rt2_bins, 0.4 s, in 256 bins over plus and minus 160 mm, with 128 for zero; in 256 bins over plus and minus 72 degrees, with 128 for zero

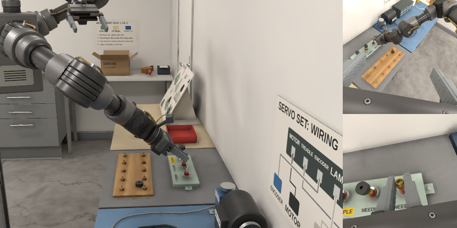R 563 -457 896, 76 -15 -63, -20 -98 0, 15. L 321 -107 1310, 16 -80 -58, -98 -20 0, 110. Camera 112 -1526 1389, 34 90 -28, 94 -35 1

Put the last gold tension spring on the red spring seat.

0 134 128 123 128 128 128 232 128 128 128 128 128 128 0
